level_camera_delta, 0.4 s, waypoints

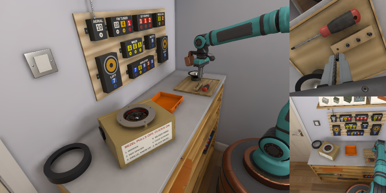R 343 394 997, 0 100 0, -77 0 -64, 7. Camera 1301, -5 46 89, 99 10 0

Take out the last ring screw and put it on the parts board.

R500505499500500500493
